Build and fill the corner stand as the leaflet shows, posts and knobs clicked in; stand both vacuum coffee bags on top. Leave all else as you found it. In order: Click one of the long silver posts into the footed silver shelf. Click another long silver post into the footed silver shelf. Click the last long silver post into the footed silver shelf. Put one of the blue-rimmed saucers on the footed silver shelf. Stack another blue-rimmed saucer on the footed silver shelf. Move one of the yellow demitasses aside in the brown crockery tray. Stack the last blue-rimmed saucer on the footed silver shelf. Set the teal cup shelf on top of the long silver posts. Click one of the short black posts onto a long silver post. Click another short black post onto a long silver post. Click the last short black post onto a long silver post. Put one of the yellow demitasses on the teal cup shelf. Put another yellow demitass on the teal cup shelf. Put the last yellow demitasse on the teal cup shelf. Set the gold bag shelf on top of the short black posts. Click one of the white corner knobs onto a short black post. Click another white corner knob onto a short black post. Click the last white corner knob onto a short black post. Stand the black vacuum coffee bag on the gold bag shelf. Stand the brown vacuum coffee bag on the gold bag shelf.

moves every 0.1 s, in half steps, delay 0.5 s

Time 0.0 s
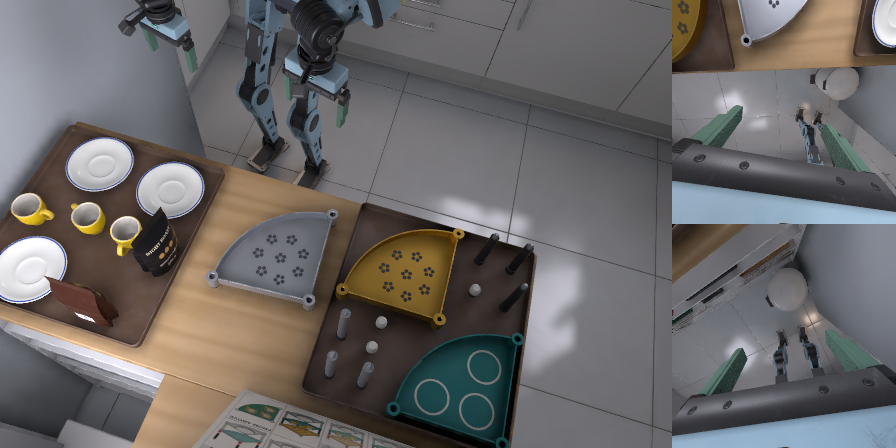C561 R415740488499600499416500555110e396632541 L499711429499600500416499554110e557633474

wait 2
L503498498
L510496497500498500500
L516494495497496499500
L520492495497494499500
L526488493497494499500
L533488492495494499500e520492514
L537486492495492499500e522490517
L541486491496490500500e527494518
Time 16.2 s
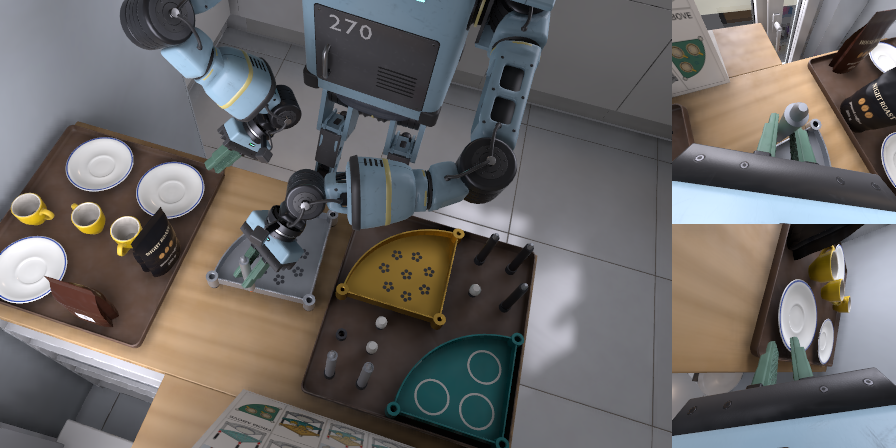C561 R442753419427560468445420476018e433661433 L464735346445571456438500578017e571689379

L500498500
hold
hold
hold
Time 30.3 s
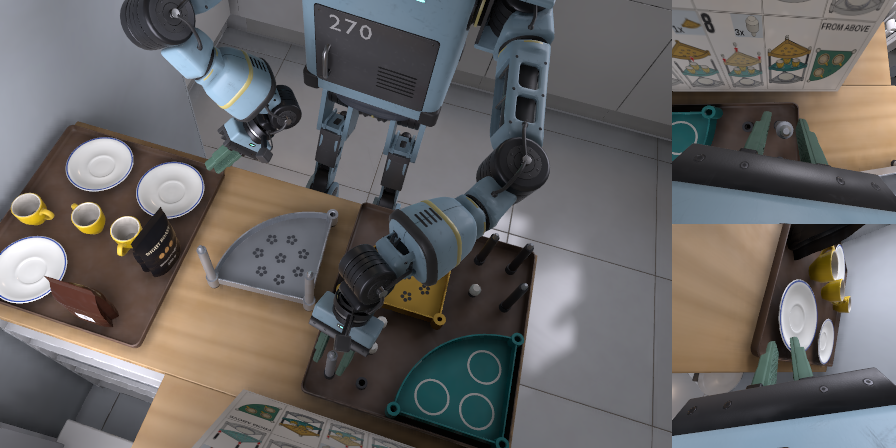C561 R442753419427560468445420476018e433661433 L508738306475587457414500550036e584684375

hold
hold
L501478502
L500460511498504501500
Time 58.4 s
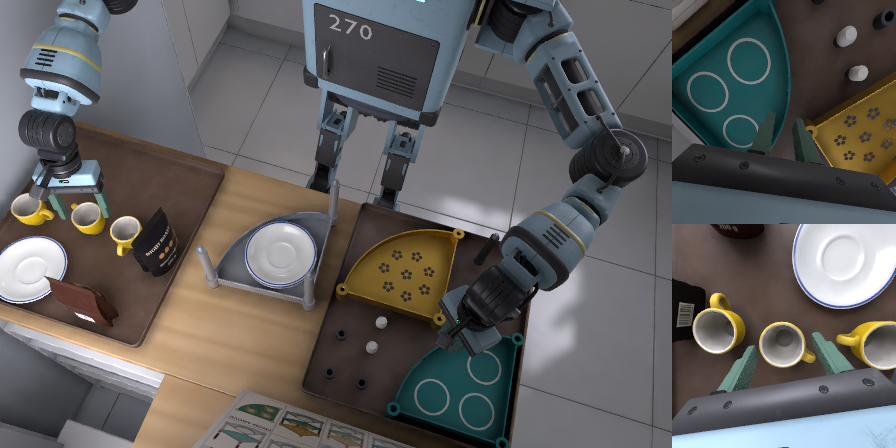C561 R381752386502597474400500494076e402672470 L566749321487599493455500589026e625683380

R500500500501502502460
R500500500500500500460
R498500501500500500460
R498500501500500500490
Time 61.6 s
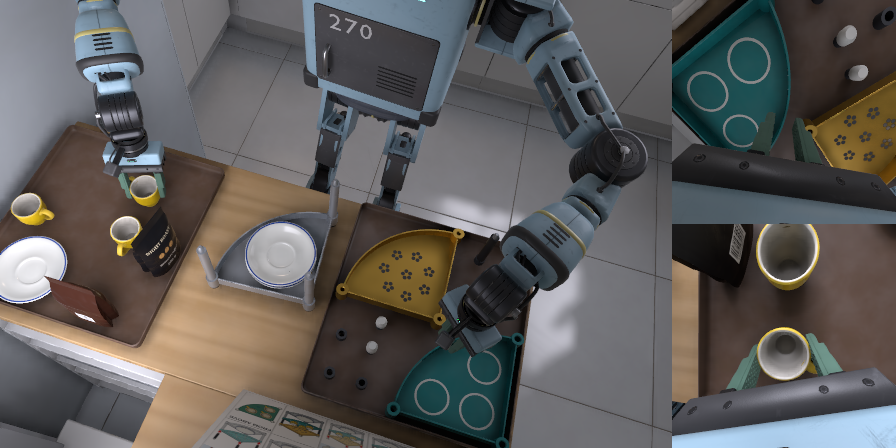C561 R408756403501596473400500495060e397668485 L566749321487599493455500589026e625683380

hold
hold
R501498502
R499474509502500499500
R497448516502500499460
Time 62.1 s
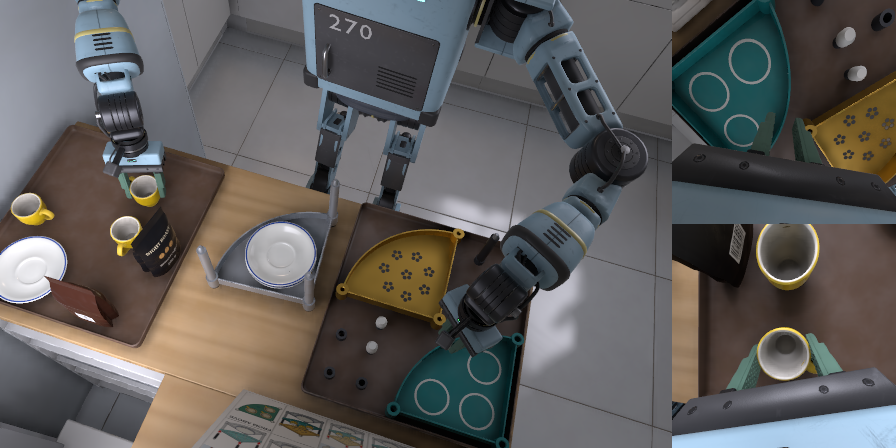C561 R408756403501596473400500495061e397668485 L566748320487599493455500589026e625682380

R493440522498494507460
R486446526495488517460
R478460523494482524467
R473472520493478528500
R470482511494476530500
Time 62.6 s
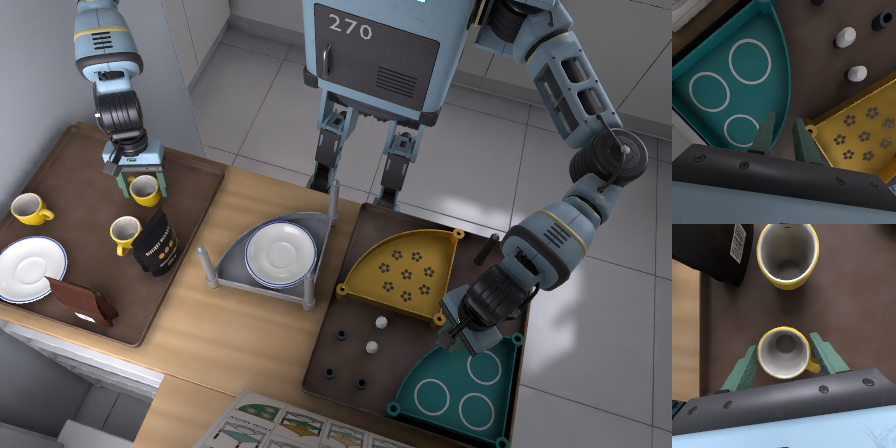C561 R408755403501596474400500495070e397667486 L566748320487599493455500589026e625682380

R467486502494478530500
R461490491492478531500e500494506
R456494480492476531500
R454496472492476531500e501508496
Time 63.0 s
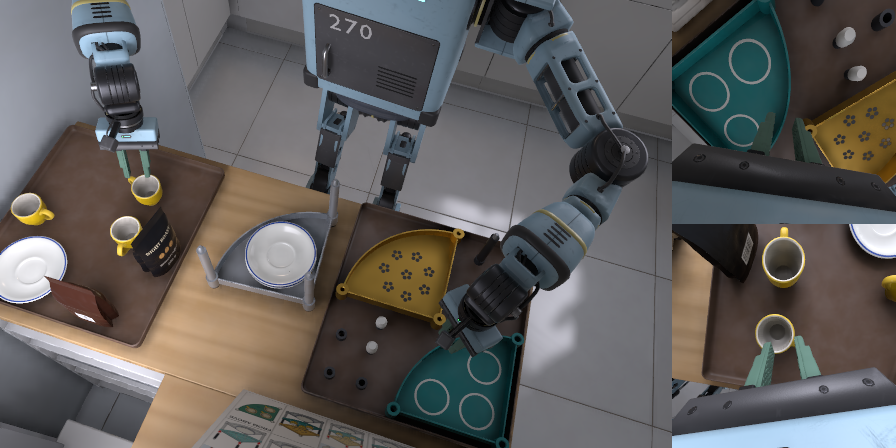C561 R405743408494595471401489487023e395664496 L566748320487599493455500589026e625682380

R453498470493478532500e501516496
R452502466492478531500
R451508460492476531500
R451516454492476531500
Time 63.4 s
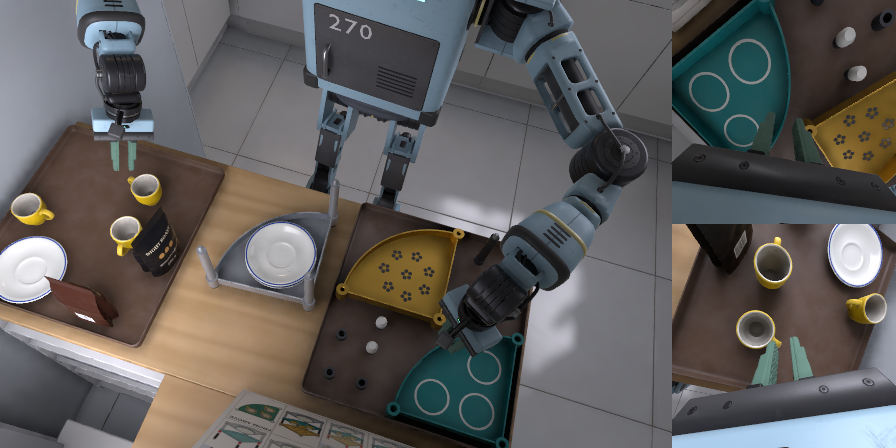C561 R398740409478590463410467472018e395663500 L566748320487599493455500589026e625682380

R451522448492478531500
R450534439492478531500
R450542433492478531500
R454542438492480526500
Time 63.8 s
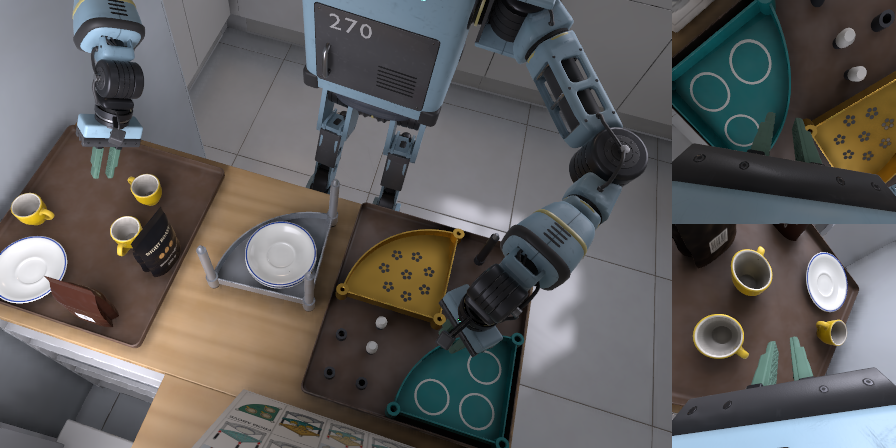C561 R388739403466582454426446460018e395665499 L566748320487599493455501589026e625682380

R464536449493484522500
R478522470496490512500
hold
hold
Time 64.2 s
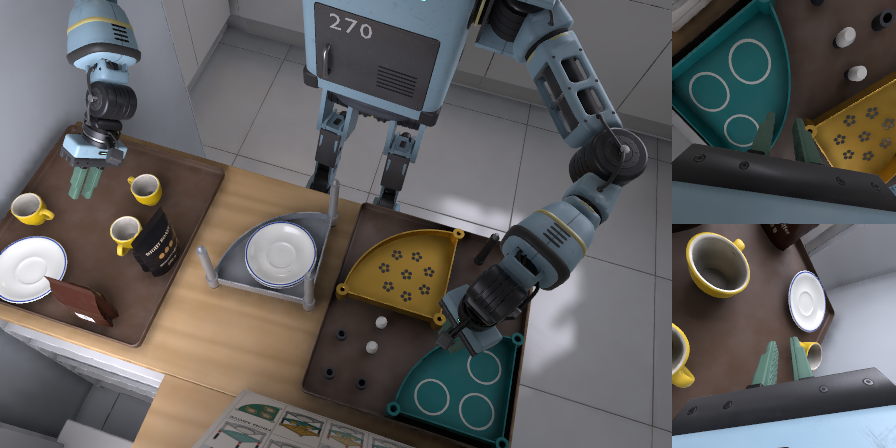C561 R377744391457570443448429453018e396669491 L566748320487599493455501589026e625682380

hold
hold
hold
hold
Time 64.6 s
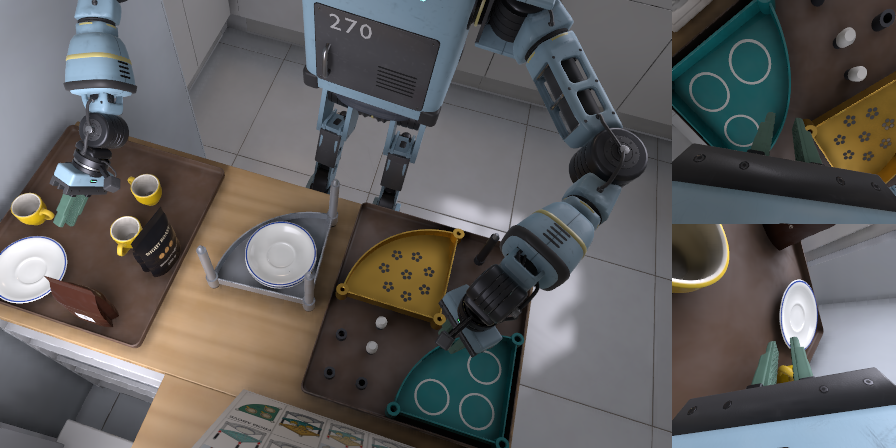C561 R370752381455561435466421450018e399676481 L566748320487599493455500589026e625682380

hold
hold
R500502500
hold
hold
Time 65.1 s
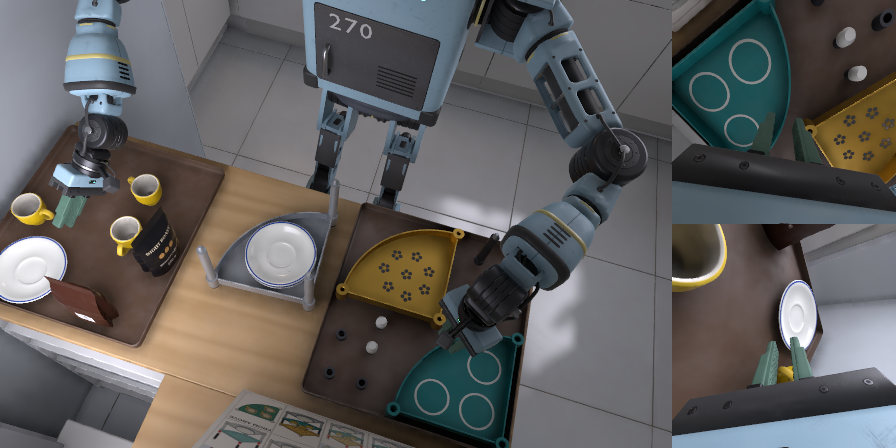C561 R370752381455561435466420450018e399676481 L566748320487599493455500589026e625682380

hold
R493508486498500501500
R486518473e510512464
R482526468
R480526469
R482524473
R483522476
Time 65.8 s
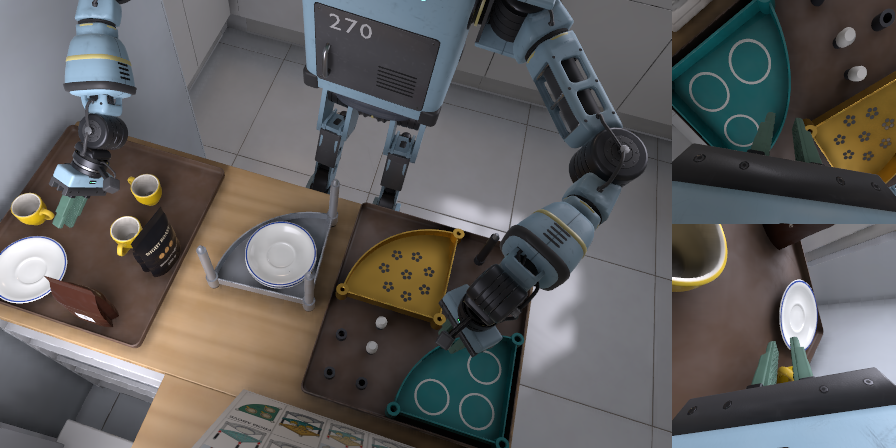C561 R369752381455561435465420450018e399676481 L566748320487599493455500589026e625682380

R490514484
hold
hold
R500502500500500500482
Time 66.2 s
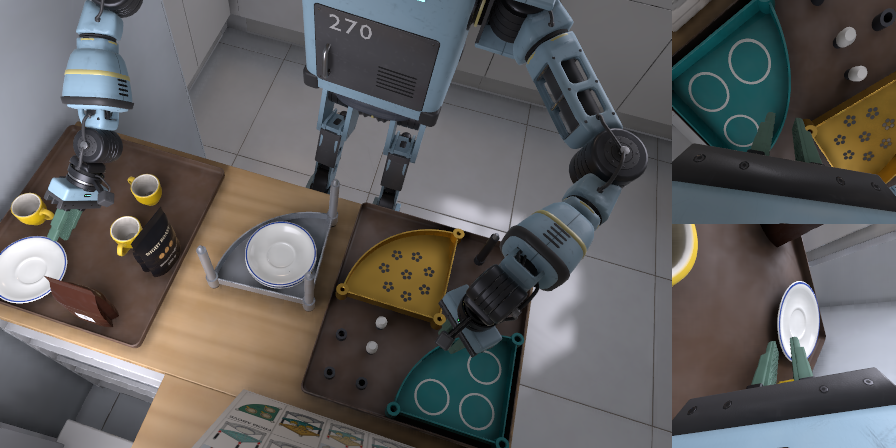C561 R366757374455560434466420451018e401680473 L566748320487599493455500589026e625682380

hold
R500500500
hold
R500508500502500499500
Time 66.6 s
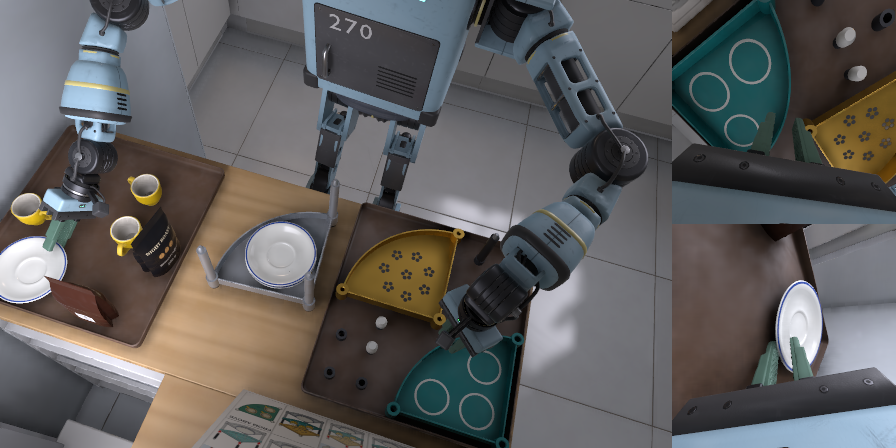C561 R364760371455560434466420451018e404683469 L566748320487599493455501589026e625682380

hold
hold
hold
R500486500
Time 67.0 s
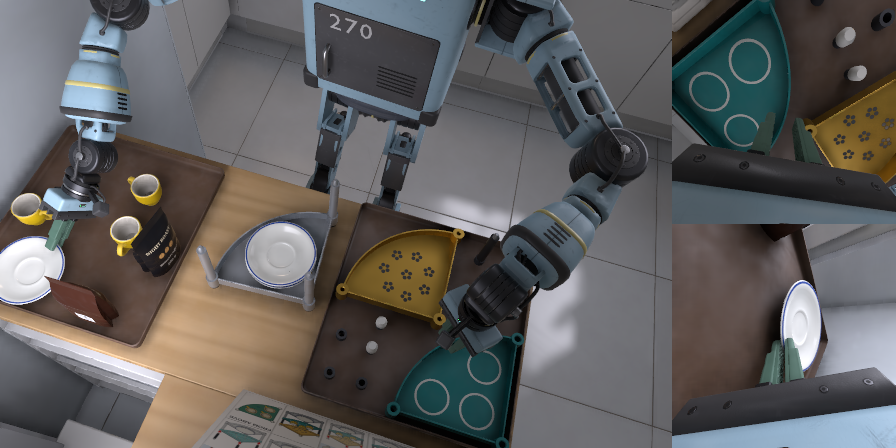C561 R364759371454559434466419452005e404683469 L566748321487599493455501589026e625682380

R500462500
R501450502
R502436499
R504422501498498501500
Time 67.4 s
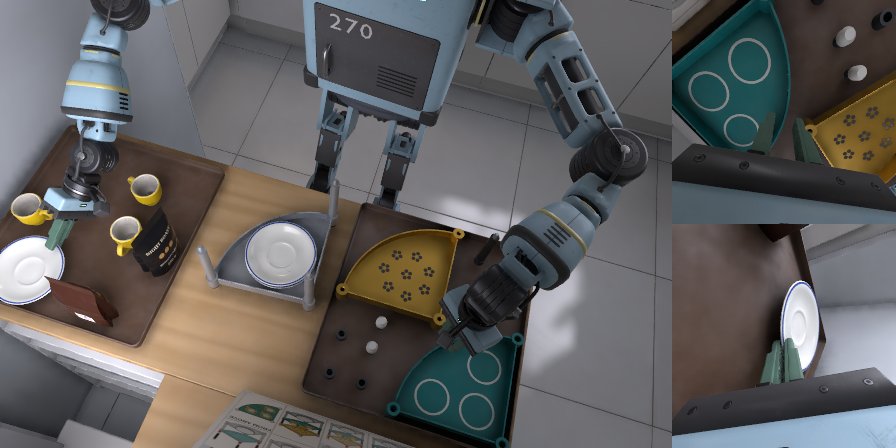C561 R364759371453558433467419452004e404683469 L566748321487599493455500589026e625682380

R504406501498496501500
R506396500500496500500e485450535
R511392500500496500500e488458538
R517392500498494501500e491456535
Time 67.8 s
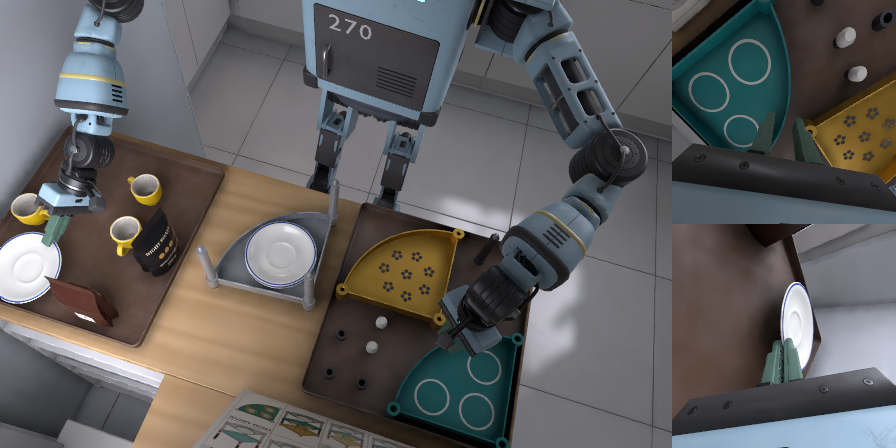C561 R364753371454560434466420451003e402677470 L565748320487599493455500589026e625682380

R523388500496492501500
R548412504500488500500
R572426506498484501500
R594452508498482501500
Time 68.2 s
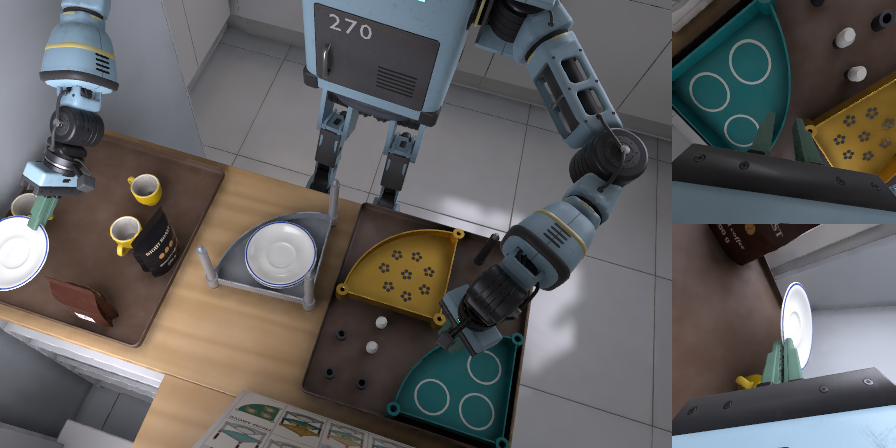C561 R365734371456560433467420450003e399666476 L566748320487599493455501589026e625682380

R606476510498480501500
R610492511498480501500e497496516
R614498510498480501500e498496507
R614500510498480501500
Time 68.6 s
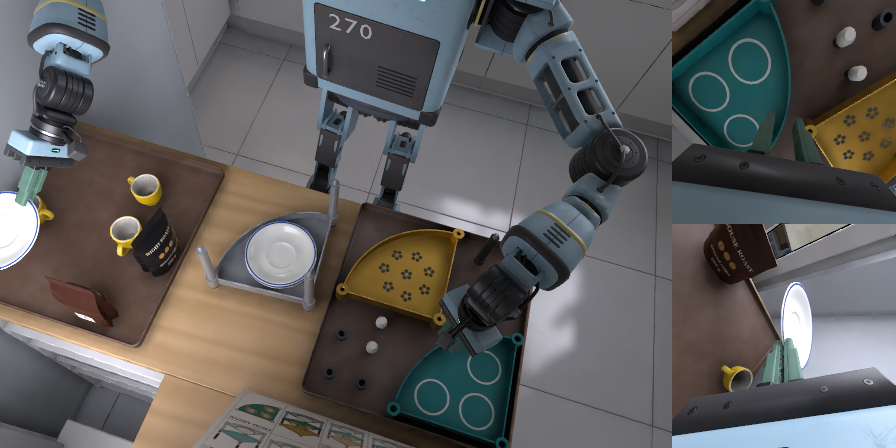C561 R371712372460560431470420448003e398657484 L566748320487599493455500589026e625682380

R614498510496480501500
R613498512496480501500
R615500512497478499500e505496483
R613500512499478498500e508492476
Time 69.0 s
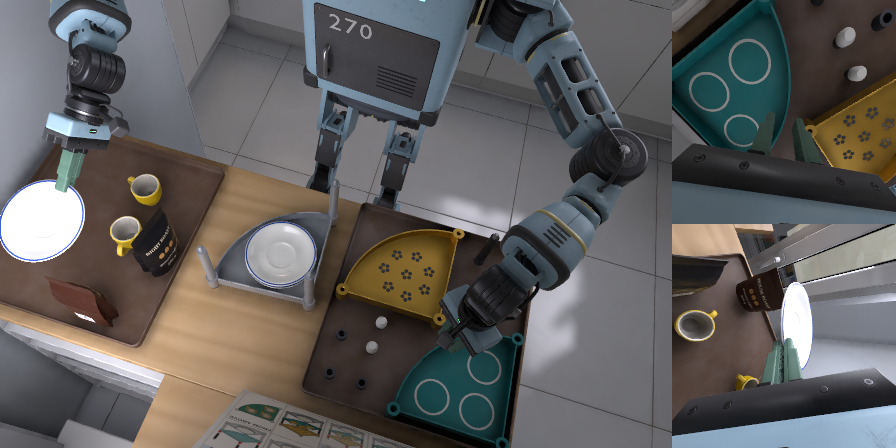C561 R393705374470559425478419445003e397655489 L566748320487599493455500589026e625682380

R617500511498478501500e508494469
R616502513498480501500e510498462
R613500512498480501500e512498457
R613498512498480501500e516496450
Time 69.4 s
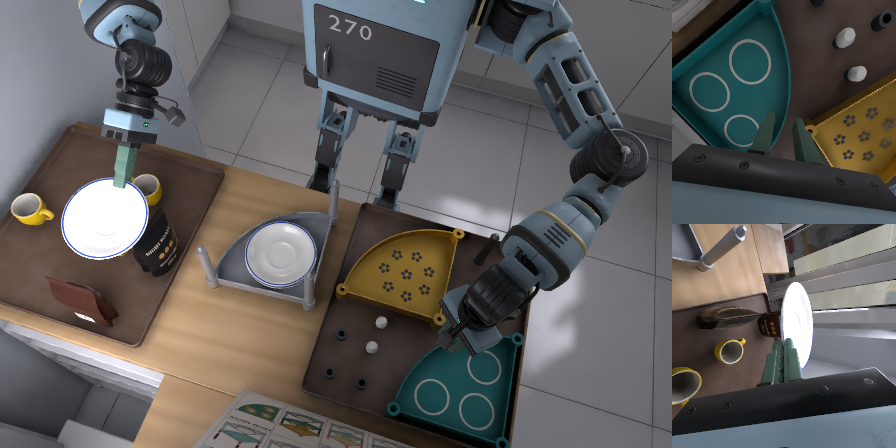C561 R417705376481558421487418444003e397655488 L566748320487599493455501589026e626682379

R613504512497478499500e519498446
R608522512497478499500
R600538511498480501500
R576568509500484500500
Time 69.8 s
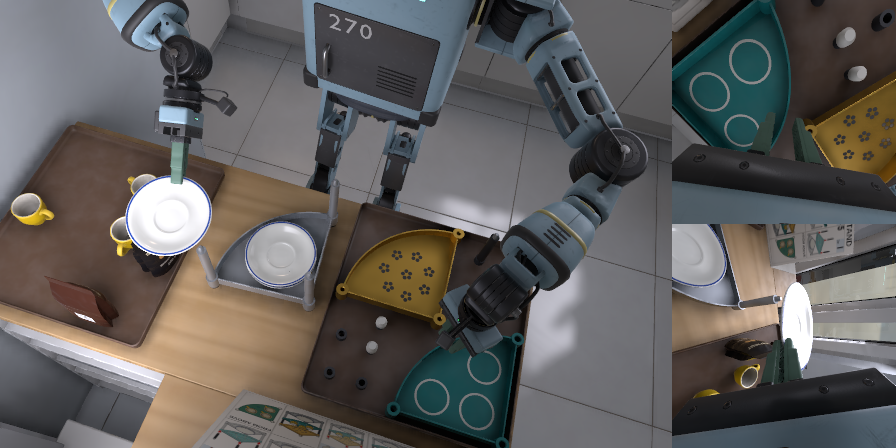C561 R442705379493557418495418443003e399654482 L566748320487599493455500589026e625682380

R553590506497488499500
R531604504497492499500e512574470
R516604503500494500500
R510588503500494500500
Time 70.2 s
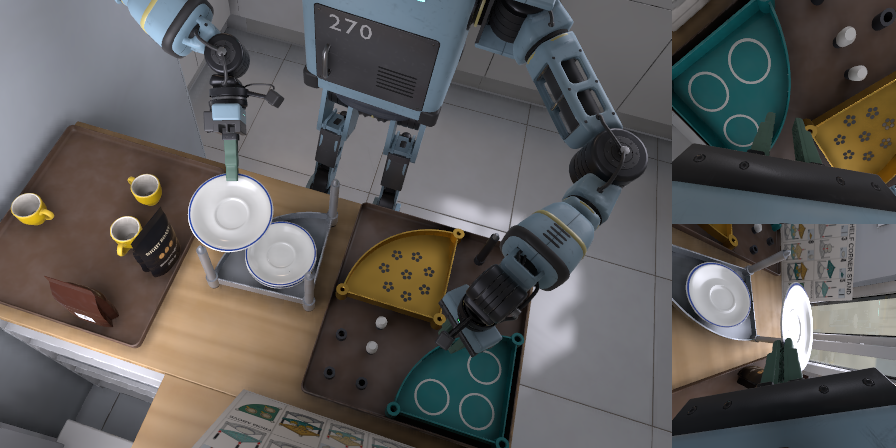C561 R466707382506556417504417444003e403654470 L566748320487599493455501589026e625682380

R508570504
R503538501
R500512500
hold
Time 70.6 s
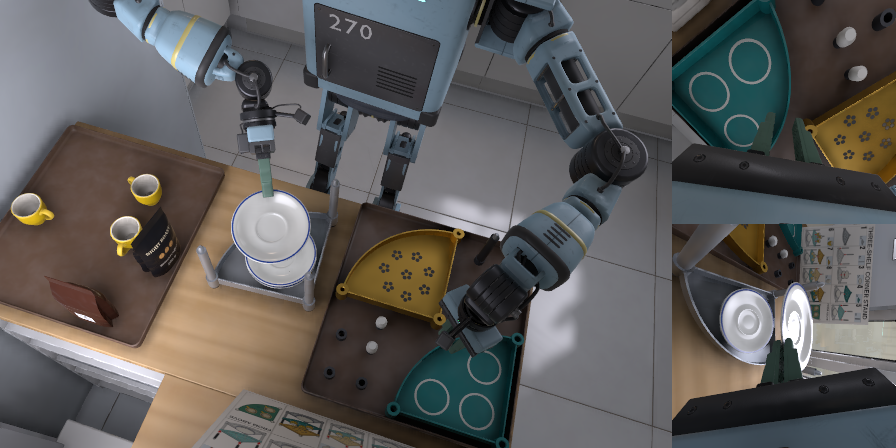C561 R479725383514556418509417445003e407667460 L566748320487599493455500589026e625682380

hold
hold
R500500500498500501500
hold
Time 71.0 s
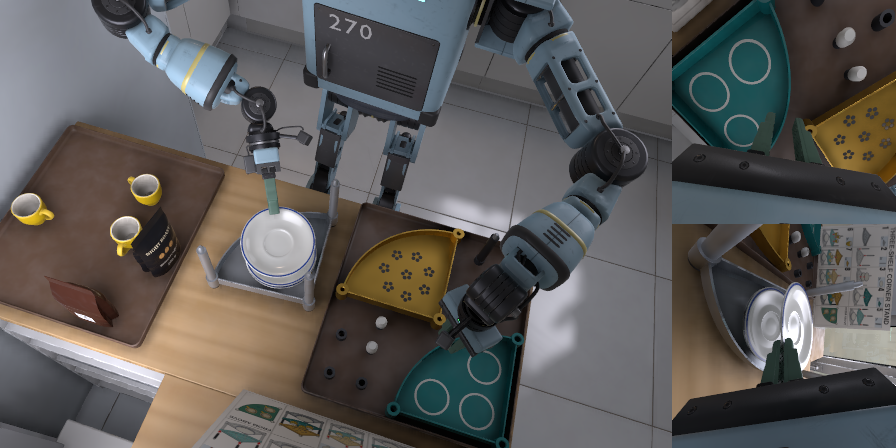C561 R480740383516556419511417445003e408678459 L566748320487599493455500589026e625682380

hold
hold
hold
hold
R500498500
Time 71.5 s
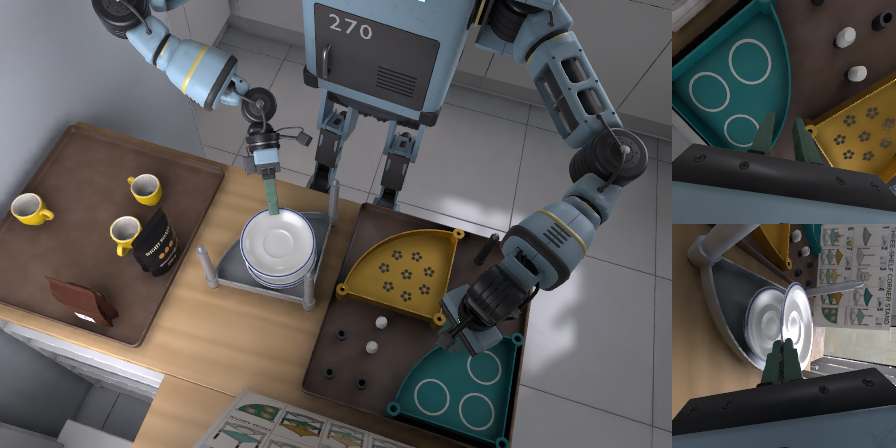C561 R480740383516556418511417445003e408678459 L566748320487599493455500589026e625682380

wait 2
R500498500
hold
R500502500
R502518499
R506534500499498498500
R506536500
R504528501
R500522500e506508494
R500518500e504506494
R500510500e502506499
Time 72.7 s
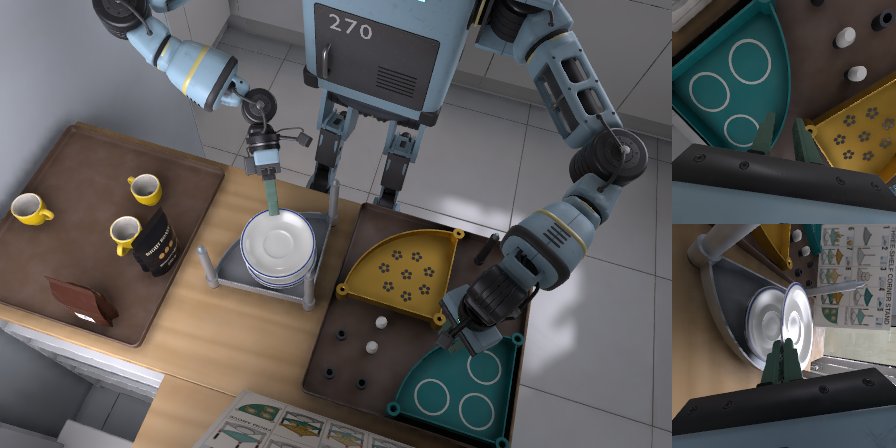C561 R480742383516556418511417446003e409679459 L566748320487599493455501589026e625682380

Re501504502
hold
hold
hold
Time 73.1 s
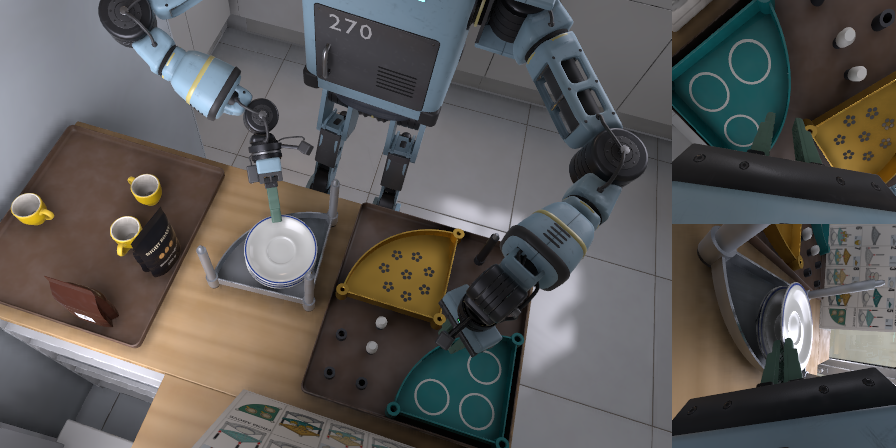C561 R481749383517556419511417445003e410684458 L566748320487599493455500589026e625682380

hold
R500498500500500500515
hold
hold
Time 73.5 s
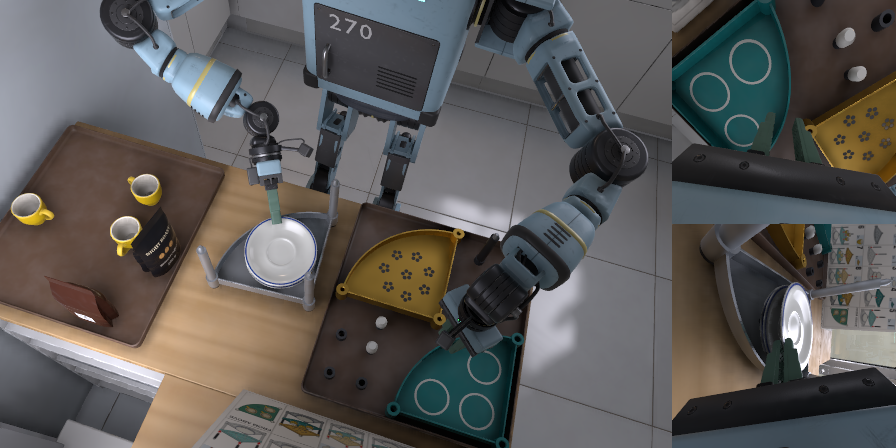C561 R481750383517555419511417446003e410684458 L566748320487599493455501589026e625682380

hold
R500502500507500502500 L499512503
R500504500518500504500 L496534508502498499500
R502504499527500505500 L495550508504498499500
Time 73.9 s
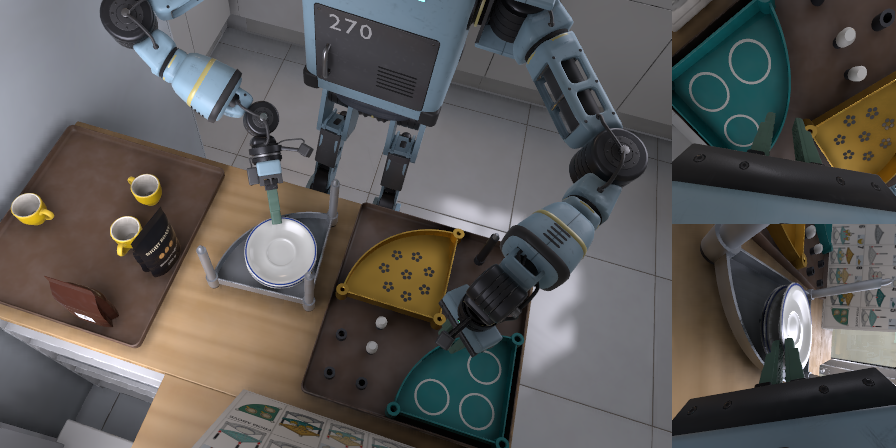C561 R481750383517556419511417445013e410684458 L566748320487599493455500589026e625682380

R502504499534500507500 L495550504
R500504500537502508500 L497544497
R501504502537502508500 L496540495
R501504504535500509500 L496530499499500498474
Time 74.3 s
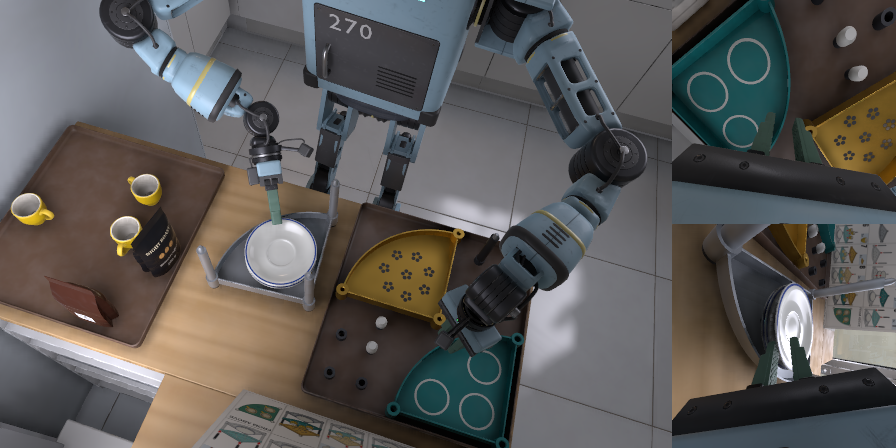C561 R481750383516559421512419442018e410683457 L565750321487599493455500589026e625683380

R499502504532500507500 L497514499
R497498510527500505500 L499508503500502500500
R497490514522500503500
R495474515516502503540e501470502
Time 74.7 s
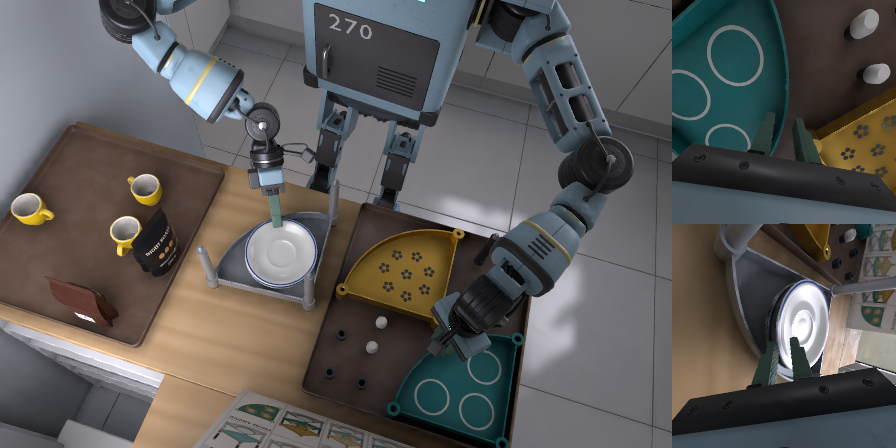C561 R481751383512577438515437424018e415671449 L564760321487599495454499589026e622687380

R493454517509502501540
R477442519506510500540
R449440517510520498537
R423456515514528497500
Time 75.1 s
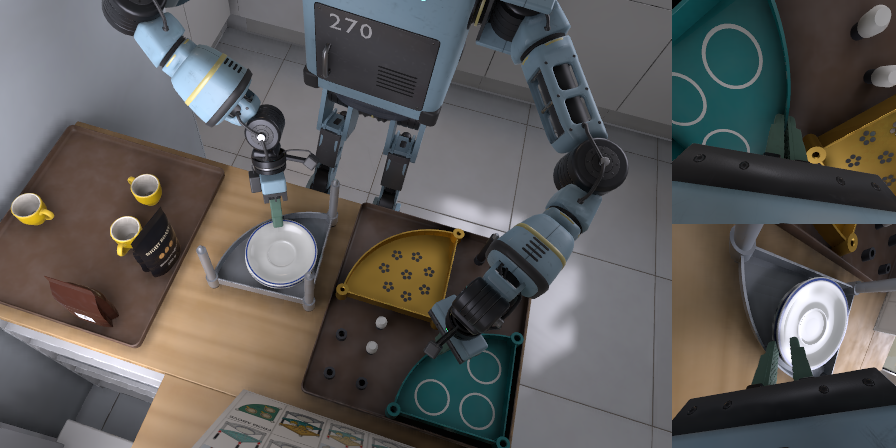C561 R481751385509589456517455412018e421660443 L564762321488599493454501589003e621689380

R402480518516532496500
R390498521518534496500e449516563
R386502520518534496500
R387502522518534496500
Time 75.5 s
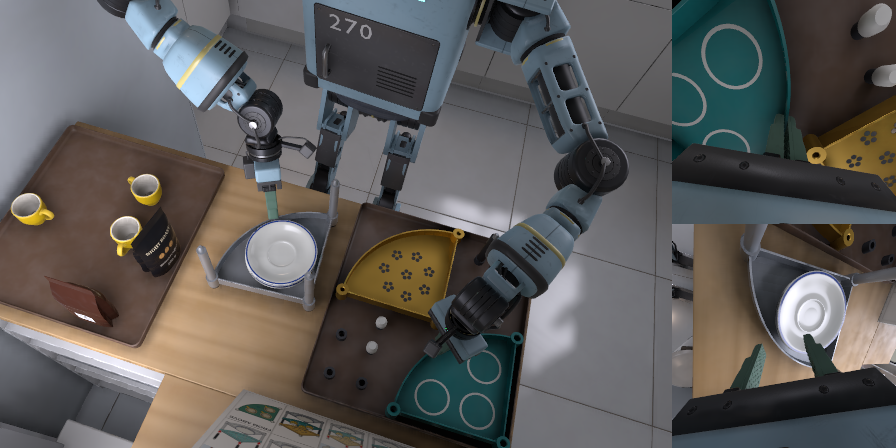C561 R477741389506592462512462408061e420653446 L564762321489599493455501589003e621689380

R388498519516534498500
R389500521516532498500e472524551
R387500522518534496500e477524547
R389502523518534496500e485514535
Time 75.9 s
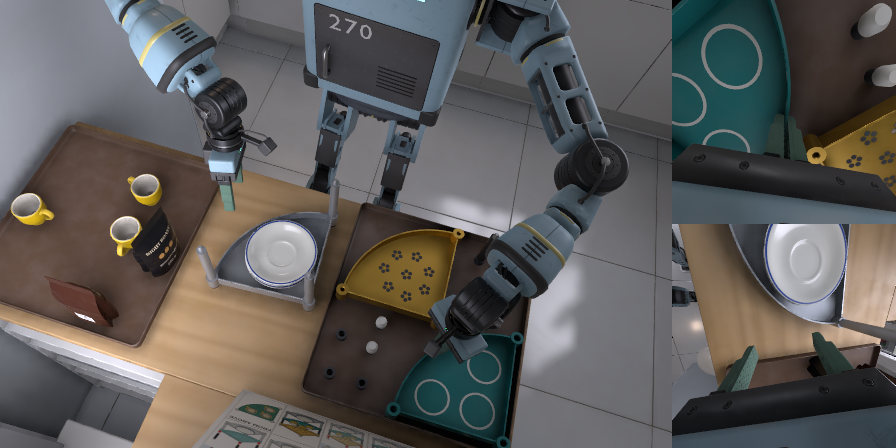C561 R456737393501596473489473404076e410650458 L564762321489599493455502589003e621689380

R390502521516534498500e491508522
R409516518516530498500e495512508
R436530512514526497500e500516494
R466530506508518499500
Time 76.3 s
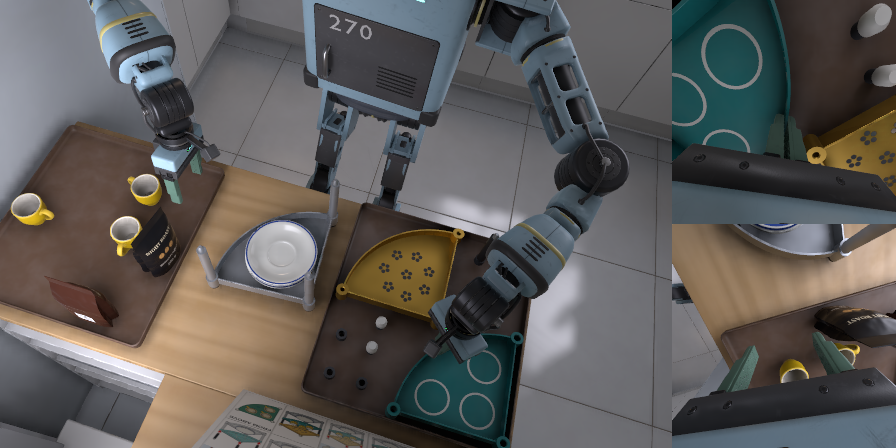C561 R432737398499599485465486408076e403654470 L564762321489599493455501589003e621689379

hold
hold
R501500497500500500500
R499500498
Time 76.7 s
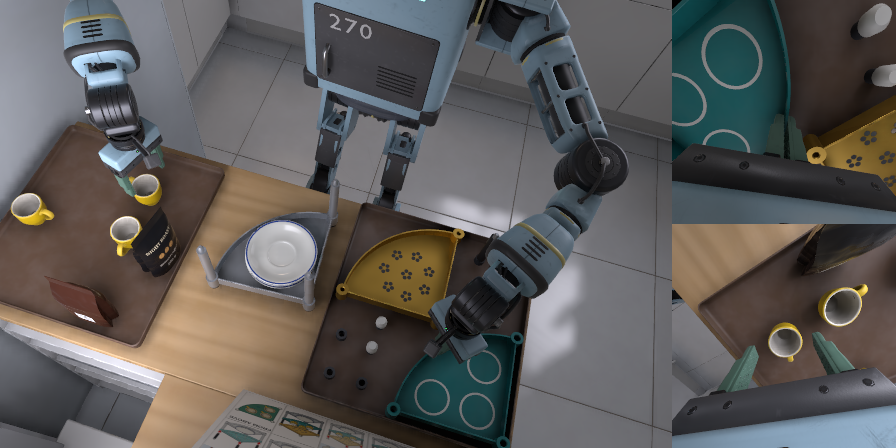C561 R411740402500600498443498418076e400657475 L564762321489599493455502589003e621689380

hold
L499496504
L499476504505500502500
L496454506
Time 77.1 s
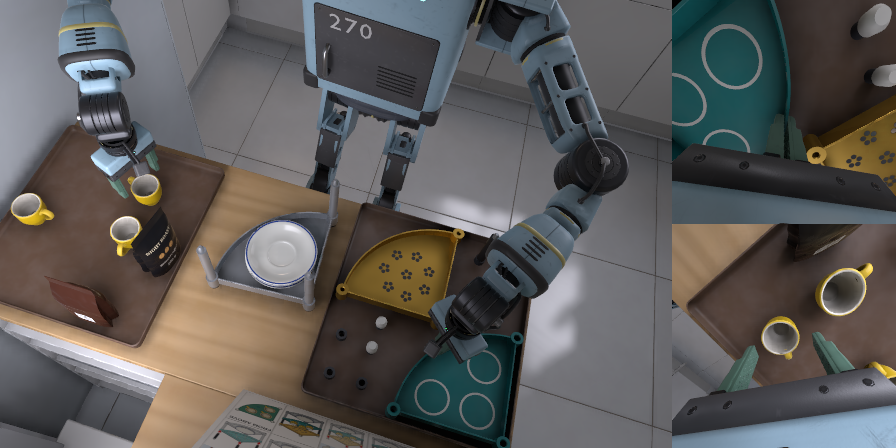C561 R408742403500600500439500421076e401659474 L564762321488599493455501589003e621689380

L486442507
L470440522498498501500e507470495
L449438536
L435434545
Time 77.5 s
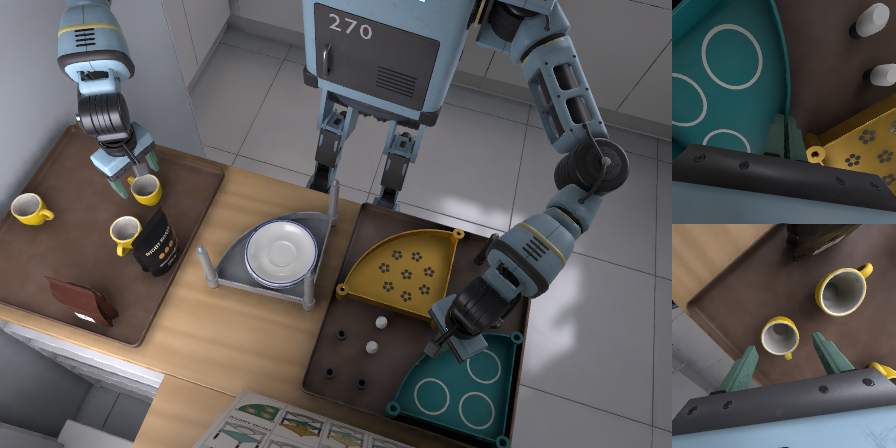C561 R408743403500600500439500421076e401659474 L564762321488599494455500589003e621689380

L429434551
L429434551500498500500
L429434549
L429432549e461470486
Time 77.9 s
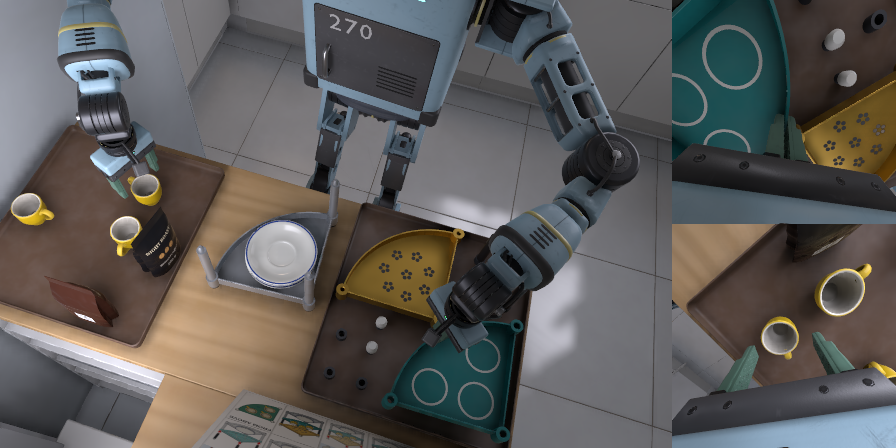C561 R408742403500600500439500421076e401659474 L559750325487599495454498589003e623684379

L429434549497500499500e458468485
L429436549497498499500e453470487
L427438552e447474489
L425438553e442472491
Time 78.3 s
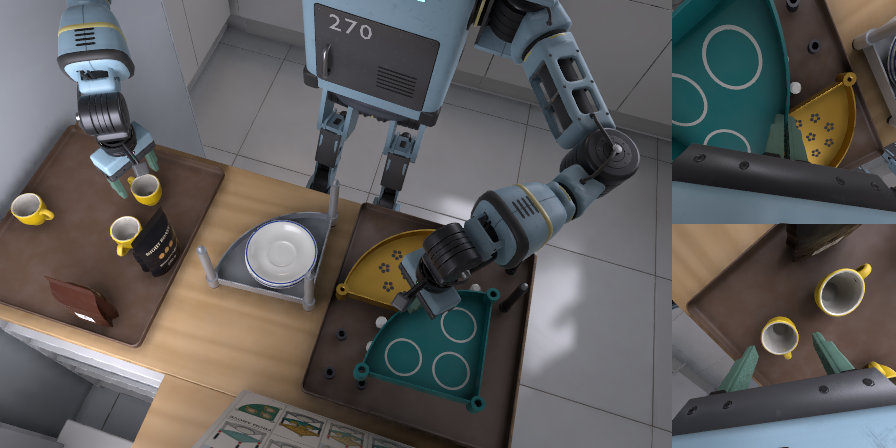C561 R408742403500600500439500421076e401659474 L545735335487599495453498588003e619679377

L421454557500498500500e433476492
L417468558e428482494
L413478559e423486500
L413490559498498501500e420492503
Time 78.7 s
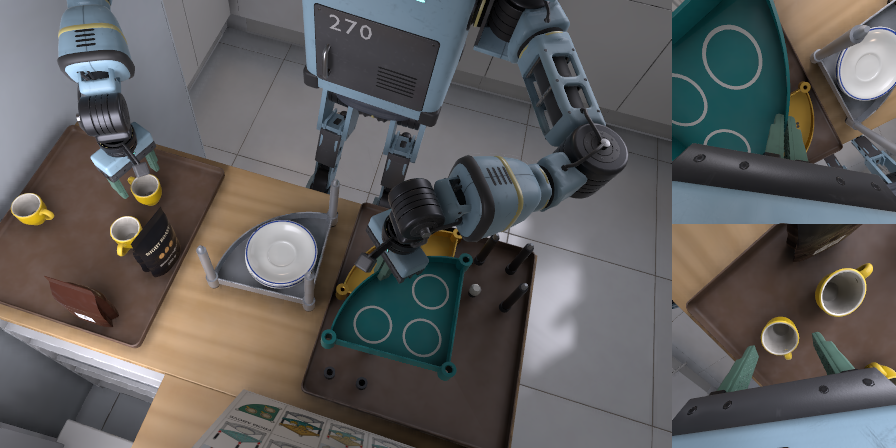C561 R408743403500600500439500421076e400659474 L529722346487599495452498587003e610674374

L412502562e416496509
L412510562e414502514
L410508562498498501500e411500519
L412510564e411500524
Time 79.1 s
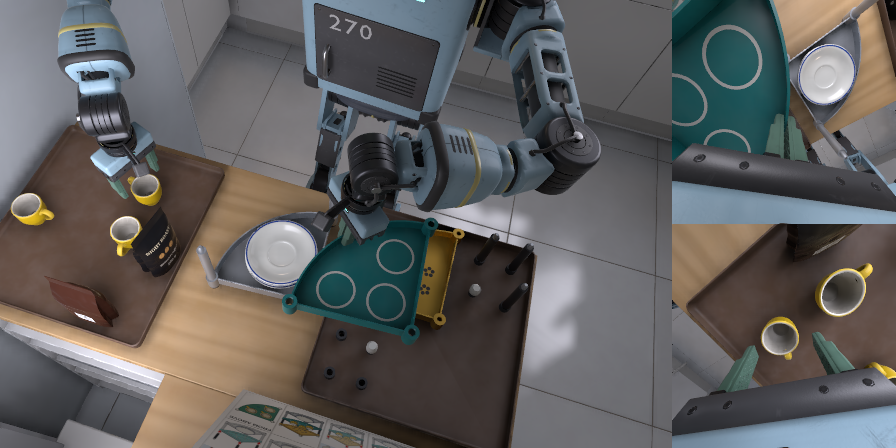C561 R408742403500600500439500421076e401659474 L512712358487599495451498587003e597668373

L412510562497498499500e411500530
L420506555e419498534
L434506547e434498530
L458502530
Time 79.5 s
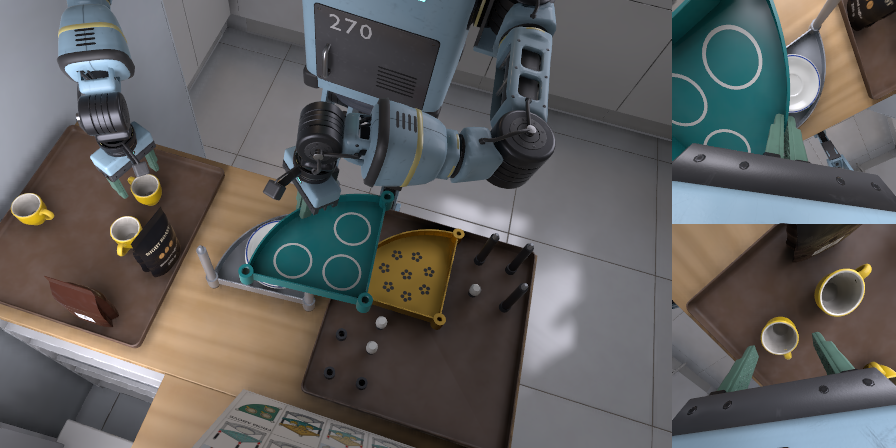C561 R408742403500600500439500421076e401659474 L493713372487599495450498586003e579668374

L483500512
L498498501
hold
hold
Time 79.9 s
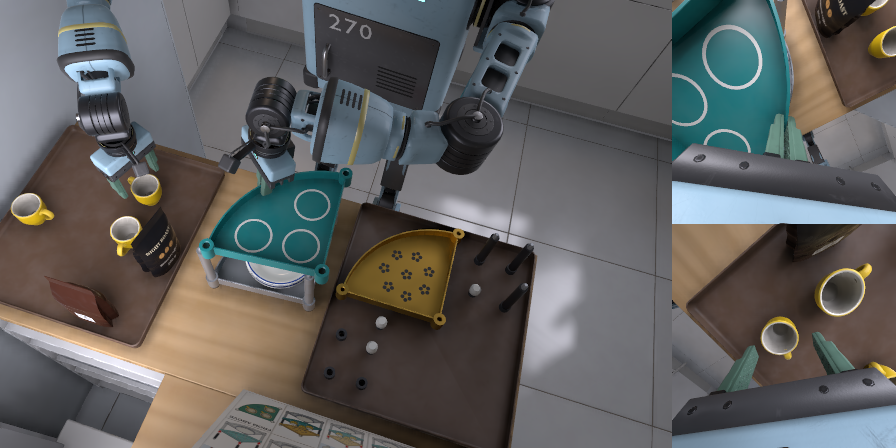C561 R408742403500600500439500421076e401659474 L475715384488599494448498586003e560668381

hold
hold
hold
hold
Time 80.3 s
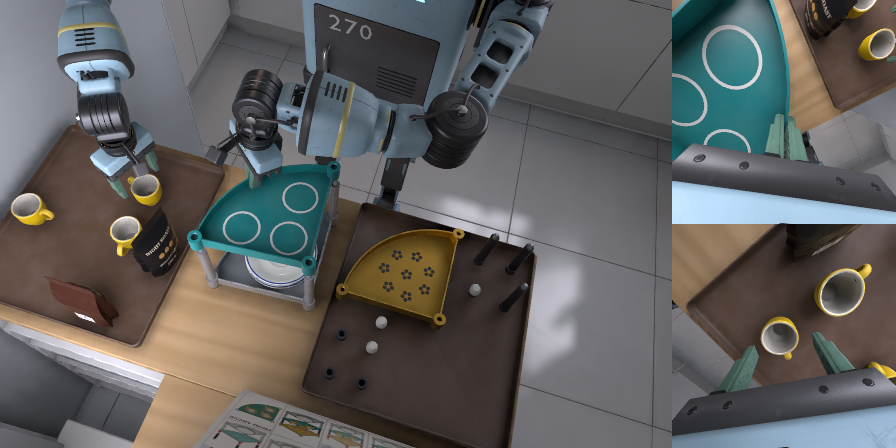C561 R408742403500600500439500421076e400659474 L471715387487599495448498586003e554668383

hold
L500500500
L502502499
hold
L502498499497498499500
hold
L500498500
L502502499497502499500
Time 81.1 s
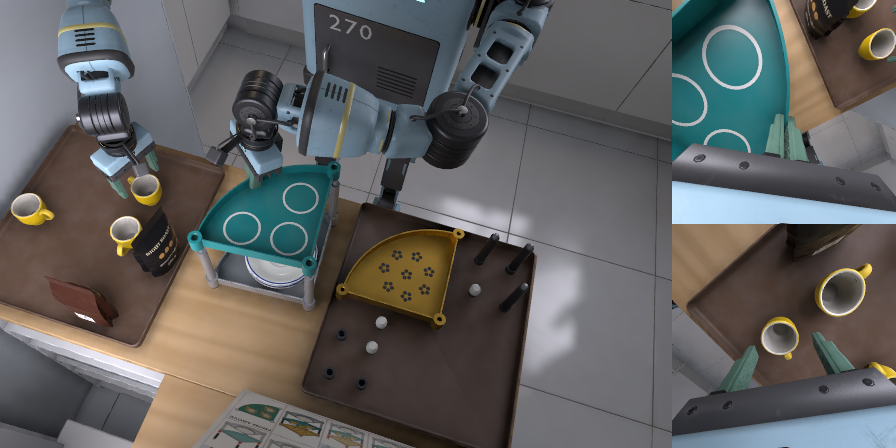C561 R408742403500600500439500421076e400659474 L471715387487599495448498586003e554668383

L506508500497504497500
L507512502497504497500
L504516501
L502520499
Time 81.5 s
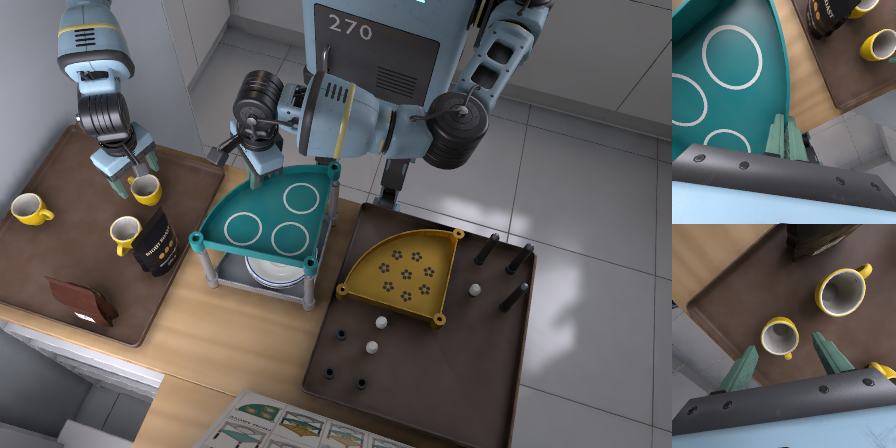C561 R408742403500600500439500421076e400659474 L471716387488599494448499585003e555668383

L500520500
L500514500
L500508500
hold
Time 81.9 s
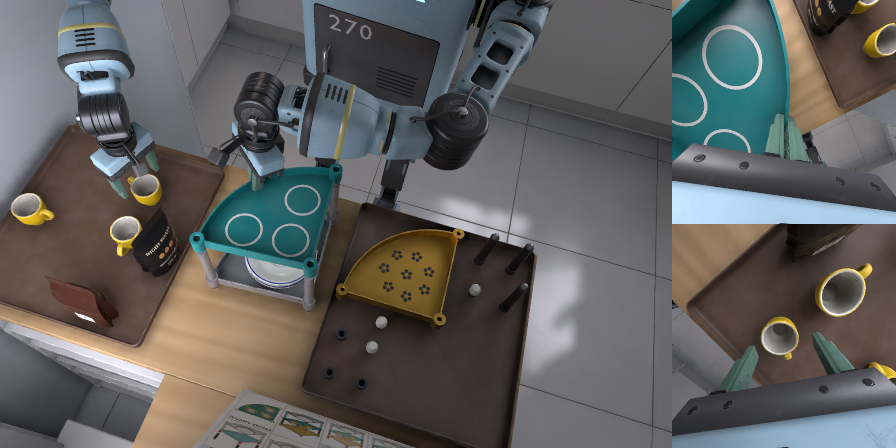C561 R408742403500600500439500421076e400659474 L472717387488599493449500586003e555669383

hold
L500502500501500502517
hold
hold
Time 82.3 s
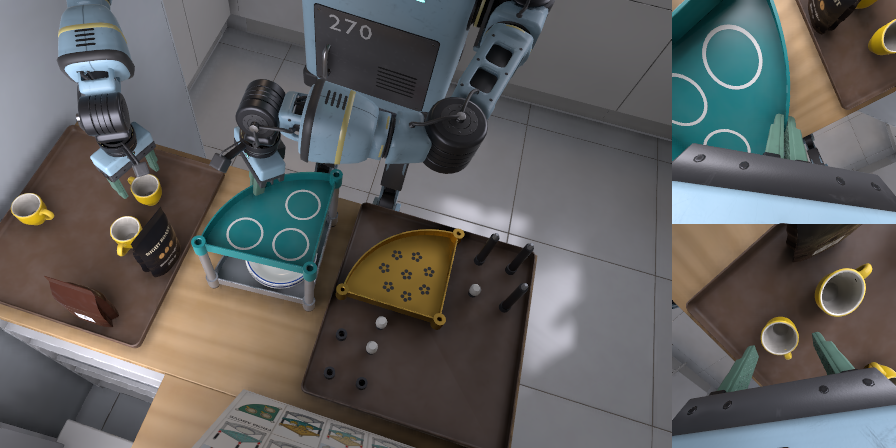C561 R408742403500600500439500421076e400659474 L472721387489599493450500587003e555671383

hold
L502484499
L507454502
L521440499498492501516
